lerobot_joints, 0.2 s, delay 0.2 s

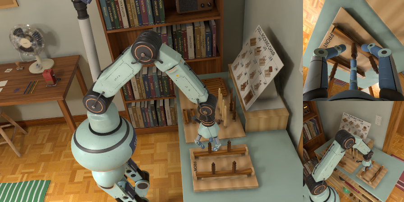R joints 13 37 107 4 32 -27, 474 -108 107, 1 2 -100, 98 18 1, 44, tips 0 -30 146, 27 15 147, -26 15 146. Torso joints 320. Base. Camera 379 -1042 1165, -11 77 -63, 99 2 -15
{"j1.pos": 13.3, "j2.pos": 36.5, "j3.pos": 106.7, "j4.pos": 3.8, "j5.pos": 32.4, "j6.pos": -26.7, "grip.pos": 31, "thumb_x.pos": 0.0, "thumb_y.pos": -30.0, "thumb_z.pos": 146.1, "index_x.pos": 26.8, "index_y.pos": 15.5, "index_z.pos": 146.6, "middle_x.pos": -25.6, "middle_y.pos": 14.9, "middle_z.pos": 146.4, "t1.pos": 320.0, "forward.pos": 0.0, "left.pos": 0.0, "turn_left.pos": 0.0}

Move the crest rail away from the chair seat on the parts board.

{"j1.pos": 13.3, "j2.pos": 35.0, "j3.pos": 106.8, "j4.pos": 3.7, "j5.pos": 33.8, "j6.pos": -26.6, "grip.pos": 32, "thumb_x.pos": 0.0, "thumb_y.pos": -30.3, "thumb_z.pos": 146.3, "index_x.pos": 26.1, "index_y.pos": 15.4, "index_z.pos": 146.6, "middle_x.pos": -26.6, "middle_y.pos": 14.9, "middle_z.pos": 146.4, "t1.pos": 320.0, "forward.pos": 0.0, "left.pos": 0.0, "turn_left.pos": 0.0}
